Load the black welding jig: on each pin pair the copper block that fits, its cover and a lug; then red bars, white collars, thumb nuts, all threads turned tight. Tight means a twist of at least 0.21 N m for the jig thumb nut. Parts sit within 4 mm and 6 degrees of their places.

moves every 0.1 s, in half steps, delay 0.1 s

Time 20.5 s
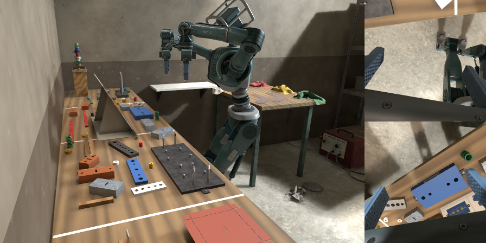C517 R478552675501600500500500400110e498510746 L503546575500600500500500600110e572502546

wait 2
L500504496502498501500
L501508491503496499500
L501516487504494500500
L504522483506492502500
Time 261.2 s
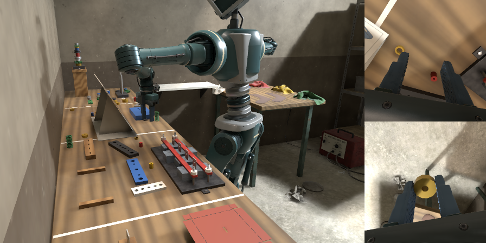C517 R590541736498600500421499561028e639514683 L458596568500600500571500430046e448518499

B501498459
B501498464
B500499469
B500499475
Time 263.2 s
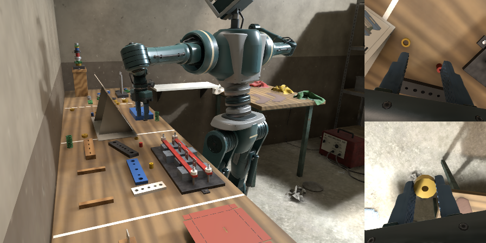C517 R619541730498600500433499574028e656514671 L450592555504600504574500433046e464516483

L438502408505468496500e578508448
L427504418506466494500
L415508436506464494500
L404512458508462495500
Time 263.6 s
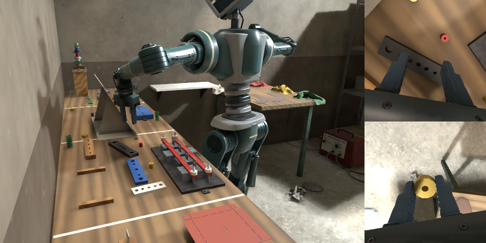C517 R619541730498600500433499574028e656514671 L438592539506599509586500450046e475517475

L394514484507462497500
L390514508507464497500
L391514533506466499500
L395516549507468500500
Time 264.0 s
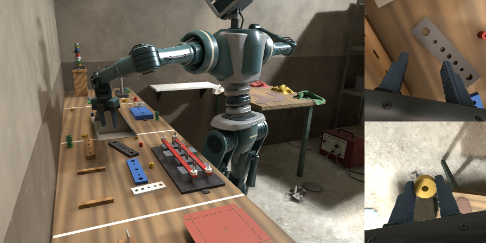C517 R618541730499600500433499574028e656514671 L413596538505599516597499477046e464517482

L402518561507470500500
L406518566506474499500
L410518573504476500500
L414520578504478500500
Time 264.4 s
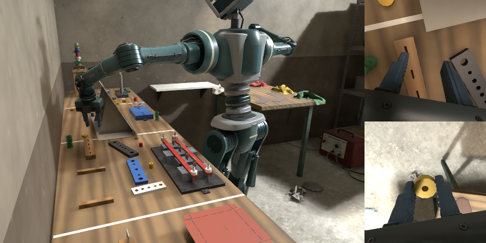C517 R618541730499600500433499574028e656514671 L393599551502598521600499497046e449517499

L422524578504480500500e441504600
L432530573504482500500e454508599
L454540549502488501500
L479550522
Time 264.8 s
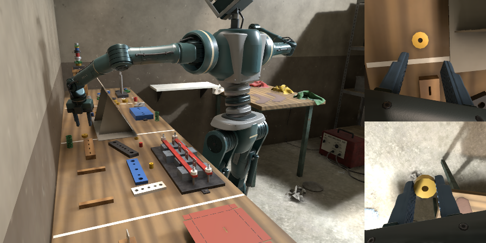C517 R618541730499600500433499574028e656514671 L380604564499597524600499508046e440518514

L493536507
L499514502
hold
hold
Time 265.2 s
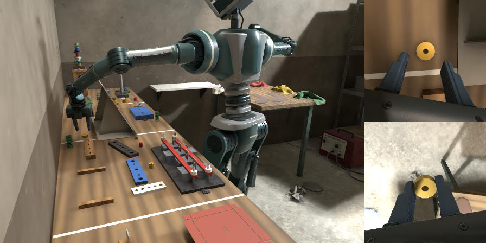C517 R618541730499600500433499574028e656514671 L378610566499597524600499509046e438522521

L499516513499500502500
L497532524498500503500
L498538522
L497530508
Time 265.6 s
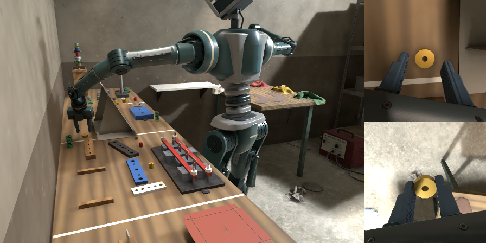C517 R618541730499600500433499574028e656514671 L378615569497597523600501509046e437524526

L500522500
L501518498
L500512500
L500510500
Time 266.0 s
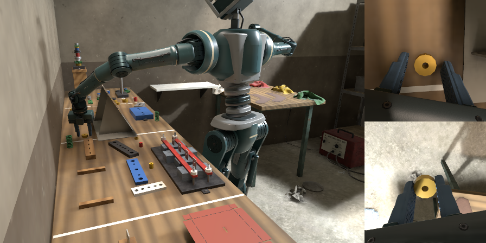C517 R619541730499600500433499574028e656514671 L378619569497597523600501509046e437526527

hold
hold
hold
L500500500500500500460
L500500500500500500460
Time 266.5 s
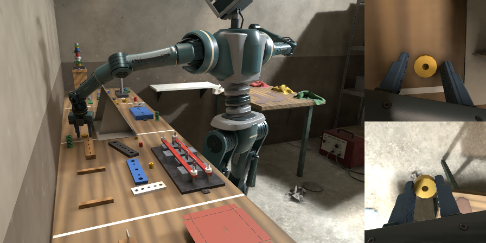C517 R618541730499600500433499574028e656514671 L378620569497597523600501509046e437527528

L500500500500500500460
L500500500500500500463
hold
hold
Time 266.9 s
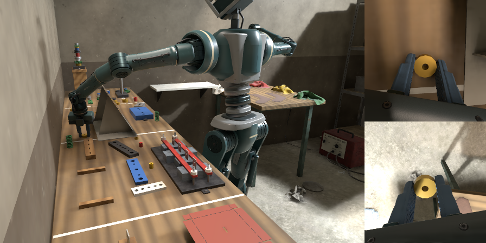C517 R618541730499600500433499574028e656514671 L378620569497597523600501509028e437527528

R488496492500496500500 L500492500
R465490480500486500500 L500476500
R441488467500476500500 L501458498
R421492457500468500500 L501446498e500468478
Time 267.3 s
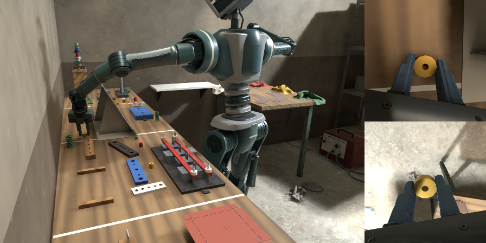C517 R612540726499600500426499567028e655514672 L378615569497597523600501509028e437524525

R409498449500464500500 L504442493500498500500e506464468
R403500448499462502500 L509440482500492500500e509466456
R402502445499462502500 L515444465500488500500
R402506445501460503500 L521454452500482500500
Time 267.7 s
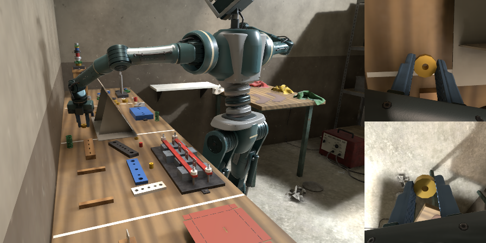C517 R593540715499600499411499546028e651513676 L380603566495597522599502514028e439517516

R402508445502460501500 L527464443500478500500
R402510445500460500500 L529472440500476500500
R402512445499462502500e449482536 L528476437501476498500
R402514445499462502500e444478536 L528480435501476498500
